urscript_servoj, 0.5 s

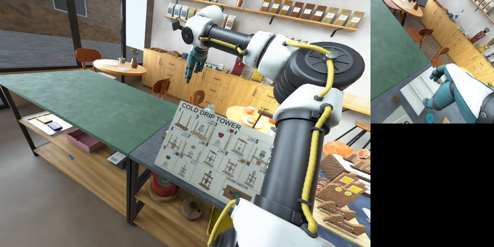R joints 14 133 82 103 -71 57, 482 -614 1107, 2 0 -100, 53 -85 0, 54, tips 15 12 125, 23 81 125, 6 81 125, -10 40 66, -21 39 60. Torso joints 138. Base. Head -57 23. Camera 179 -83 1239, 37 -77 -51, -81 -54 23
servoj([0.2406, 2.3205, 1.4326, 1.7918, -1.2318, 0.9960])
rq_move(111)
set_thumb([0.015, 0.012, 0.125])
set_index([0.023, 0.081, 0.125])
set_middle([0.006, 0.081, 0.125])
set_ring([-0.010, 0.040, 0.066])
set_little([-0.021, 0.039, 0.060])
set_torso([0.138])
set_base([0.000, 0.000, 0.0000])
set_head([-0.9995, 0.3984])

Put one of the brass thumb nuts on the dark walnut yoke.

servoj([0.1210, 2.3006, 1.5842, 1.6464, -1.2342, 1.4096])
rq_move(110)
set_thumb([0.015, 0.011, 0.125])
set_ring([-0.010, 0.041, 0.066])
set_base([0.000, 0.000, 0.0002])
set_head([-0.9983, 0.3987])
